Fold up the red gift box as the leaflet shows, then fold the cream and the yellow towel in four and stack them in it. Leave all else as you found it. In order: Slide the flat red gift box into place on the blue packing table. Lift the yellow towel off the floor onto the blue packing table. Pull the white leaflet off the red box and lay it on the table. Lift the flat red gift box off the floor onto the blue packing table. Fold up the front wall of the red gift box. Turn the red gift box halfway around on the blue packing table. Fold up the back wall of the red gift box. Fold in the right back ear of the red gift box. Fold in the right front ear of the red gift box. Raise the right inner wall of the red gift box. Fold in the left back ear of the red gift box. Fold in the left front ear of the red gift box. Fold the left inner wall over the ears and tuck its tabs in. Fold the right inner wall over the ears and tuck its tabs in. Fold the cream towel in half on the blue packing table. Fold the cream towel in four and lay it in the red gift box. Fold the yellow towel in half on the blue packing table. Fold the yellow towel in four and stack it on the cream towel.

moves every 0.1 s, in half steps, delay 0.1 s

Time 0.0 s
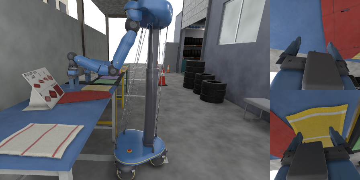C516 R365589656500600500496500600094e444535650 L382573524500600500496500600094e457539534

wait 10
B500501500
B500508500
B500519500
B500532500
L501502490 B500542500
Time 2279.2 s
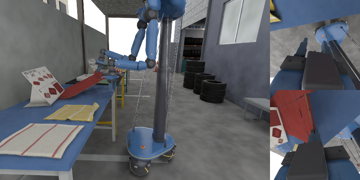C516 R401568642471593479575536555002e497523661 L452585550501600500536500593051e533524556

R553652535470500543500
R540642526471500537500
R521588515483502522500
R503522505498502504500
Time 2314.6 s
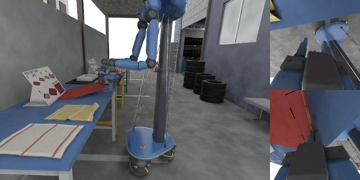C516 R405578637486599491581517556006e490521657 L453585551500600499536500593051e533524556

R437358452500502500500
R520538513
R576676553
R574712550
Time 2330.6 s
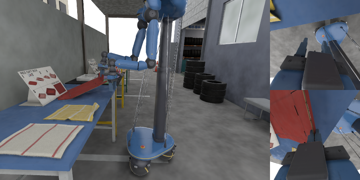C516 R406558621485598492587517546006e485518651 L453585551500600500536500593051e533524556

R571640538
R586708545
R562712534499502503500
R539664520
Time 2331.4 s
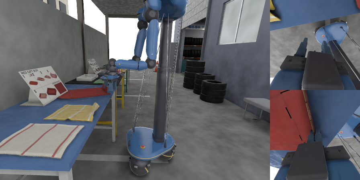C516 R420602628484598492587518545006e502523658 L453585551500600500536500593051e533524556

hold
R490448492
R473360484
R452300473
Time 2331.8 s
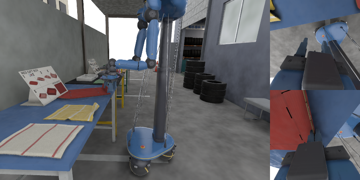C516 R419598628484598492587518545006e502523658 L453585551500600499536500593051e533525556

R422282455
R410308448
R481464488
R565630535
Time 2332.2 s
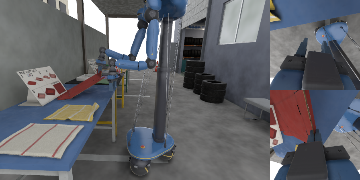C516 R403554619484598492588518545006e487519652 L453585550500600500536500593051e533524556

R588706546
R566710534
R535630518500502500500
R495462496
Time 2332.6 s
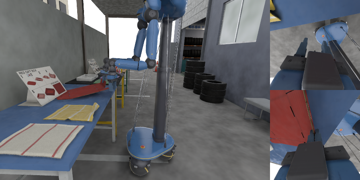C516 R419596627484598493588518545006e502523658 L454584551500600499536501593051e533524556

R462332477
R427286459
R403292448
R466428479
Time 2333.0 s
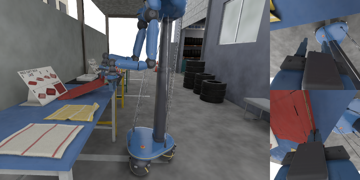C516 R408561621484598492588518545006e486519651 L453585551500600500536500593051e533524556

R558606527
R589700548
R570710536
R542658521
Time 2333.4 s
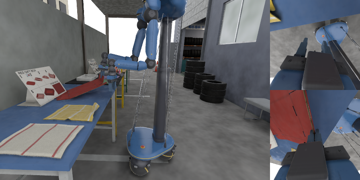C516 R416584625484598493588517545006e501523657 L453585551500600500536500593051e533524556

R502498499
R469350482501502497500
R433288462
R403284448
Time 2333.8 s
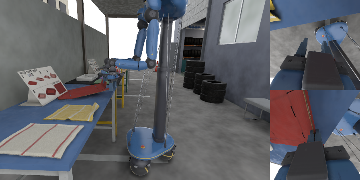C516 R417581625484598492588518544006e501523657 L453585551500600499536500593051e533524556

R449394471
R541572519
R587688544
R576710537
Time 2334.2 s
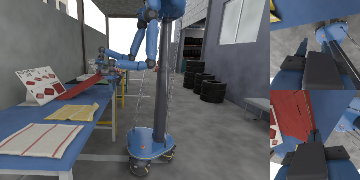C516 R409564620485599493588516544006e492521653 L453585550500600500536500593051e533525556

R548682524498502501500
R511532502
R476372484
R438292466
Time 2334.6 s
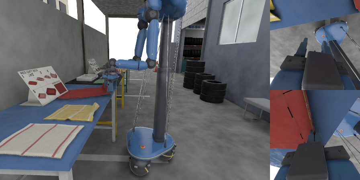C516 R419589625484598493588518543006e502523657 L453585551500600499536501593051e533524556

R407280450
R432360463
R521536508
R583670542
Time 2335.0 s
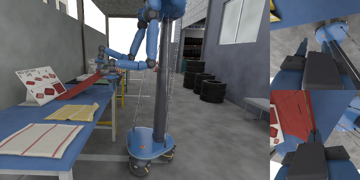C516 R405555618485599493589517543006e486519651 L453585550500600500536500593051e533524556

R581708541
R556698528
R519566507
R481396486
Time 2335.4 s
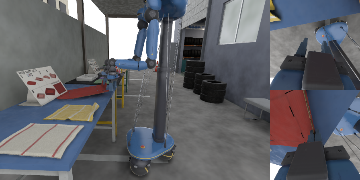C516 R422598626484598493589517543006e503524658 L454584551500600499536501593051e533524556

R445300469
R411280452502502499500
R418332457
R500496500
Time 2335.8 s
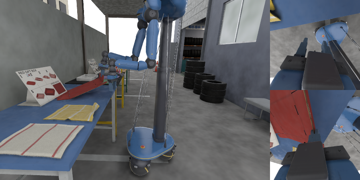C516 R407558618484598492589518543002e486519651 L453585551500600500536500593051e533524556

R576652537
R586708543
R563708531
R526596512
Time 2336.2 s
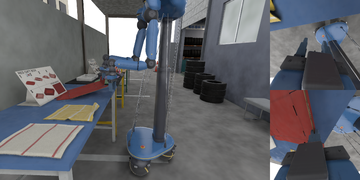C516 R419588623484598493589518542002e503523657 L453585551500600499536500593051e533524556

R487426491
R451314472499502498500
R417284455
R408306452
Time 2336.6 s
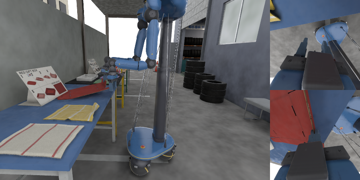C516 R415571621485599493589517542002e494521653 L453585551500600500536500593051e533524556

R482460490
R568630533
R589704543
R568710533
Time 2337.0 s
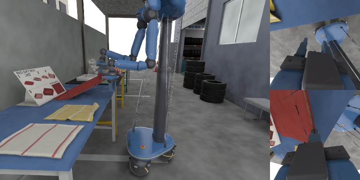C516 R415575620484599493589517542002e501523656 L453585550500600500536500593051e533525556

R536630515
R497462495
R459330476
R423288461499502498500
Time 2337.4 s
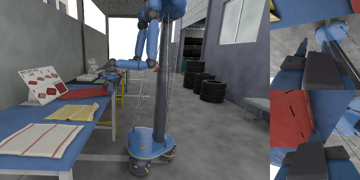C516 R420585622484598493589517542002e501523657 L453585551500600499536500593051e533524556

R402292451
R464426480
R559606526
R592700544
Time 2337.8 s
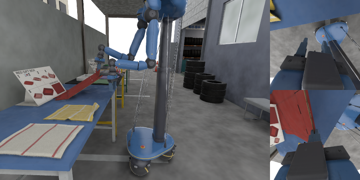C516 R409560617485599493590517541002e494522654 L453585550500600500536500593051e533525556

R572712535
R543658520
R506500498
R471352480
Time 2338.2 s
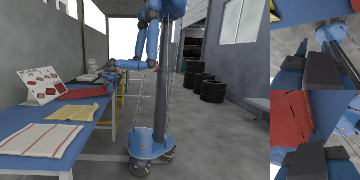C516 R423596623484598494589518541002e504524658 L454584551500600499536501593051e533524556

R433290465
R401282452500502500500
R447396472
R542576518
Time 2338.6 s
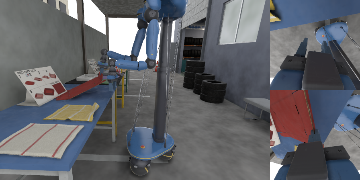C516 R407554615484598493590518541002e487519650 L453585550500600500536500593051e533524556

R589690543
R577710539
R554696525
R531624511
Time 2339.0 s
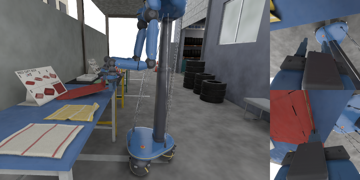C516 R421592622483598493590518541002e504524657 L453584551500600499536501593051e533524556

R511544502
hold
hold
R497502499500500500500
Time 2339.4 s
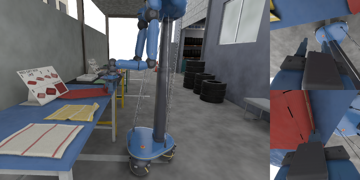C516 R423600622482598493589520540002e505524658 L453585551500600500536500593051e533524556

hold
hold
hold
hold
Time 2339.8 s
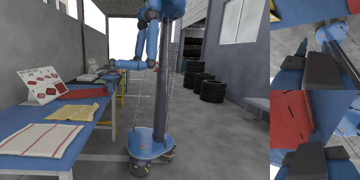C516 R423600622481598494589520541002e505524658 L453585551500600499536500593051e533525556

R500500500
hold
hold
hold
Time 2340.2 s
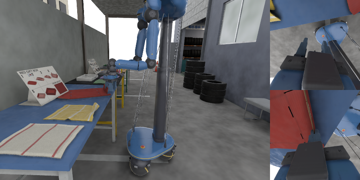C516 R423600622481598494589520541002e505524658 L453585551500600500536500593051e533525556

R500500500500500500500
hold
hold
R500500500
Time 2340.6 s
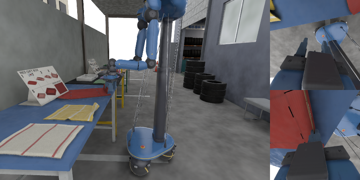C516 R423600622481598494589520541002e505524658 L453585551500600500536500593051e533524556

R500500500500500500513
hold
hold
hold
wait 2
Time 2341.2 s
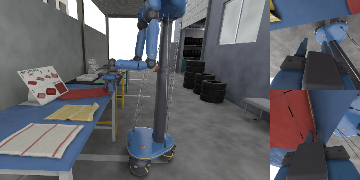C516 R423600622481598494589520541015e505524658 L453585551500600500536500593051e533524556

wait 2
R503518501500500496500
R506532501498500494500
R504530502
R500520500
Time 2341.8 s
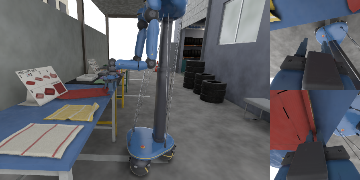C516 R424603623483598493590518541016e504524657 L453585551500600499536500593051e533524556

hold
hold
R497512499501500497496
hold
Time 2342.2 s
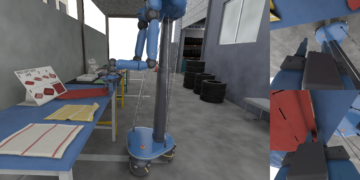C516 R424604623483598493589519540018e504524658 L454585551500600499536501593051e533524556

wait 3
R497512499
hold
hold
R497512499501500497490
hold
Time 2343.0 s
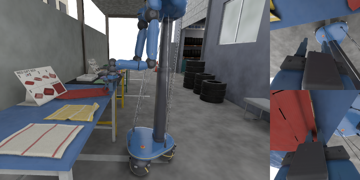C516 R424604623483598493590518541018e504524657 L454585551500600499536500593051e533524556

hold
hold
R501518502502500496492
R501518502502500496492
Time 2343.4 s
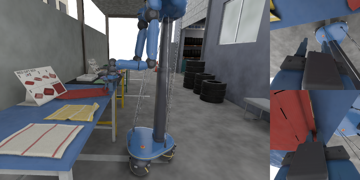C516 R424604622482598492589519541015e504524658 L454585551500600499536500593051e533524556

R501518502502502496492
hold
hold
R503504501
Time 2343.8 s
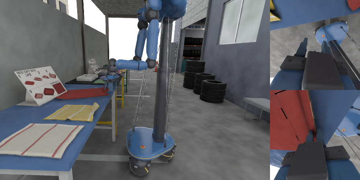C516 R424603622482598492589520540014e504524658 L454585551500600499536500593051e533524556

R503494501
R505496504503500493494
R505502504502500496495
hold
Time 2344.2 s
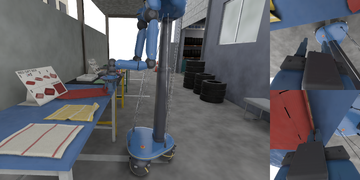C516 R423601622482598493589519540006e504524658 L453585550500600500536500593051e533525556

R509506504
hold
hold
R498500501500500500490
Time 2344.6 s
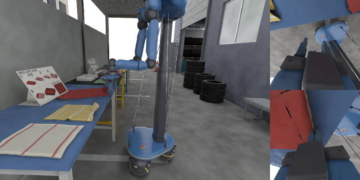C516 R423601622482598493589520540005e504524658 L453585551500600500536500593051e533524556

hold
R503504501
hold
hold
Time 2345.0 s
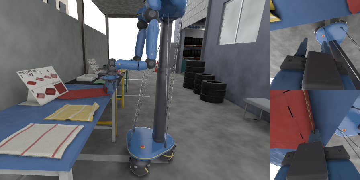C516 R422601622481598492589521540002e505524658 L453585551500600500536500593051e533524556

R500500500500500500500
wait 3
R500500500500500500540
R500500500500500500540
R500500500500500500540
R500500500500500500540
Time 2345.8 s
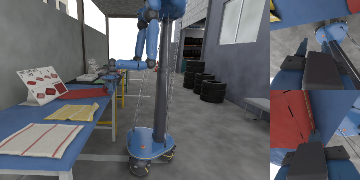C516 R422601622480598492589521540002e505524658 L453585551500600499536500593051e533524556

R500500500500500500540
R500500500500500500536
hold
hold
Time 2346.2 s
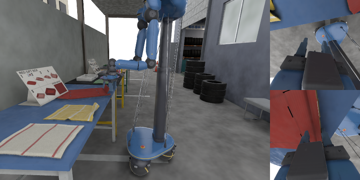C516 R422601622480598492589521540056e505524658 L453585551500600500536500593051e533524556

hold
R494504502503500493500
R485512502
R474514500502500496500
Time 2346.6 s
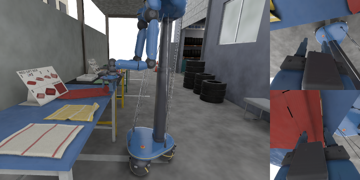C516 R421601622483598493590518541058e502523657 L453585551500600499536500593051e533524556

R470516498
R476516496
R490516499
hold
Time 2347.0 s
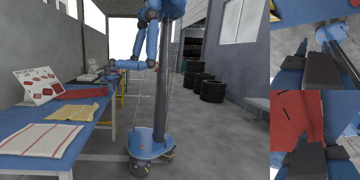C516 R417605622484599494590517541058e496522655 L453585551500600499536500593051e533524556

R500502500
hold
hold
R499500498500500500460
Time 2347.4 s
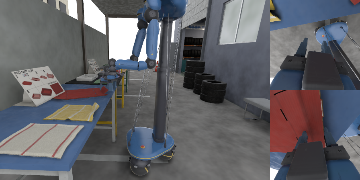C516 R416606622484599494590517541058e496522654 L453585551500600499536500593051e533524556

R499500498500500500460
R500500500500500500460
R500500500
R500500500498500501460
R500500500500500500463
hold
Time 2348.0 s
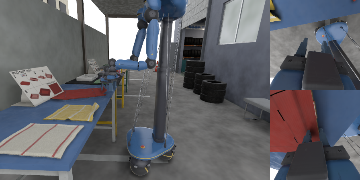C516 R416605622483598493589518541023e496522655 L453585551500600500536500593051e533524556

hold
hold
hold
R508516505501502494500
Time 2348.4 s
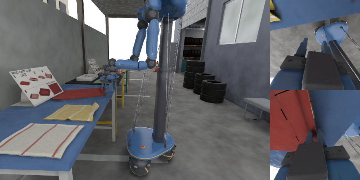C516 R415604621482598493589520541016e496522655 L453585551500600500536500593051e533524556

hold
hold
hold
R508504505503502493510
R505494504502502496508
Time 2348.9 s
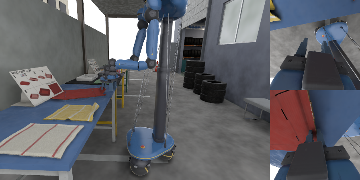C516 R415603621481598492589520541013e497522655 L453585551500600500536500593051e533524556

R498492504495500508500
R490496506490498521500
R476488503486498530500
R478492502485500533500
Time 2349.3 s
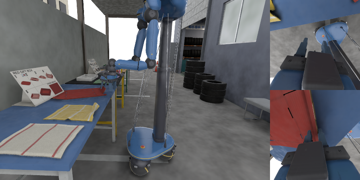C516 R412601622468594485585535540024e503524658 L453585551500600500536500593051e533525556

R489498502485500533500
R500504504485500533500
R504508507485500533500
R503508508484500531500
